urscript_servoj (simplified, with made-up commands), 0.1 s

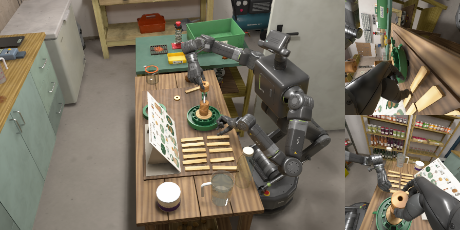R joints 111 46 -76 93 128 -77 2, 449 -104 282, -38 22 -90, 51 86 -1, 31, tips 16 14 124, 15 76 126, 6 45 63, -10 42 56, -22 42 51. L joints 41 39 -33 132 66 -70 -60, 426 69 70, 64 -20 -74, 30 95 0, 16, tips 15 -25 125, 15 -69 125, 6 -44 74, -10 -41 66, -22 -39 60. Torso joints 195. Base. Camera 1033 1177 1286, -22 -72 -66, -95 32 -4
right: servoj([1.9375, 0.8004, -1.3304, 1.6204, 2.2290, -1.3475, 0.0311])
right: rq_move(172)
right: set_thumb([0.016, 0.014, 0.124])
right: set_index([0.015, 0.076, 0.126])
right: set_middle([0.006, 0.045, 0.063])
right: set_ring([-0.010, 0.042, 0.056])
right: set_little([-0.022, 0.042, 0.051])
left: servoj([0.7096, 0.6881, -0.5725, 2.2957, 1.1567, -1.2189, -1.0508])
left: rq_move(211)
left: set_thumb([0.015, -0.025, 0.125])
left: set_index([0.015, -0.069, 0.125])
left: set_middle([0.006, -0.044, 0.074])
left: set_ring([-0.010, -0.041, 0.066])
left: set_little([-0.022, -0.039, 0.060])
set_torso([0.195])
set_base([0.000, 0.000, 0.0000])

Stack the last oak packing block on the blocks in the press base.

right: servoj([1.9235, 0.7914, -1.3331, 1.6360, 2.2155, -1.3211, 0.0423])
right: rq_move(212)
right: set_thumb([0.016, 0.031, 0.122])
right: set_index([0.017, 0.061, 0.122])
right: set_ring([-0.011, 0.042, 0.056])
left: rq_move(212)
left: set_index([0.015, -0.069, 0.126])
set_base([0.000, 0.000, 0.0001])
